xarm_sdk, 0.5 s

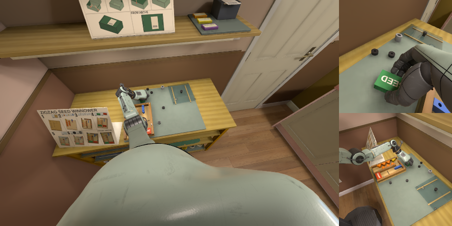R 828 -19 39, 34 2 -94, 7 -100 0, 47, tips 19 22 149, 31 88 150, 8 87 150, -13 49 79. Base. Head -20 57. Camera 96 -24 830, 52 -19 -84, -34 -94 0
arm.set_servo_cartesian([828.3, -19.1, 39.3, 179.9, -20.1, 4.0])
arm.set_gripper_position(343)
arm.move_thumb(19.4, 22.0, 148.8)
arm.move_index(30.7, 88.0, 150.1)
arm.move_middle(8.2, 87.3, 150.3)
arm.move_ring(-13.4, 48.6, 79.3)
base.move(0.0, 0.0, 0.0)
head.move(-20.1, 56.7)

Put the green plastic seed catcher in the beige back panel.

arm.set_servo_cartesian([828.6, -18.4, 40.4, 179.9, -20.0, 4.0])
arm.set_gripper_position(210)
arm.move_thumb(20.3, 37.8, 146.9)
arm.move_index(29.9, 80.9, 149.2)
arm.move_middle(8.2, 78.9, 148.3)
arm.move_ring(-13.4, 48.6, 75.3)
base.move(-0.1, 0.0, 0.0)
